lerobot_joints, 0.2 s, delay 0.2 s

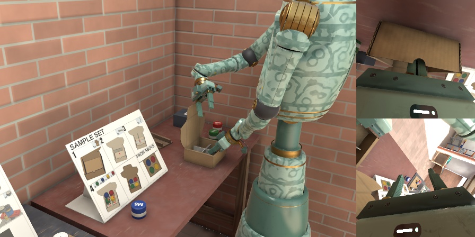R joints 37 18 -62 80 113 -77 5, 348 50 275, -31 74 -59, -67 28 69, 64. L joints 12 -1 -75 52 -31 -51 108, 327 -29 45, 69 -14 -71, 20 98 0, 2. Torso joints 577. Base. Camera 53 1400 784, 27 -89 -37, -95 -30 1
{"right_j1.pos": 37.3, "right_j2.pos": 18.0, "right_j3.pos": -62.1, "right_j4.pos": 79.8, "right_j5.pos": 113.4, "right_j6.pos": -76.8, "right_j7.pos": 4.9, "right_grip.pos": 58, "left_j1.pos": 12.1, "left_j2.pos": -1.3, "left_j3.pos": -75.4, "left_j4.pos": 51.7, "left_j5.pos": -30.6, "left_j6.pos": -51.3, "left_j7.pos": 108.5, "left_grip.pos": 2, "t1.pos": 577.3, "forward.pos": 0.0, "left.pos": 0.0, "turn_left.pos": 0.0}

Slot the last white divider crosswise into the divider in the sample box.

{"right_j1.pos": 38.4, "right_j2.pos": 18.5, "right_j3.pos": -63.1, "right_j4.pos": 80.7, "right_j5.pos": 112.8, "right_j6.pos": -78.3, "right_j7.pos": 5.7, "right_grip.pos": 68, "left_j1.pos": 12.2, "left_j2.pos": -1.3, "left_j3.pos": -75.4, "left_j4.pos": 51.6, "left_j5.pos": -30.6, "left_j6.pos": -51.3, "left_j7.pos": 108.5, "left_grip.pos": 13, "t1.pos": 577.3, "forward.pos": 0.1, "left.pos": 0.0, "turn_left.pos": 0.0}
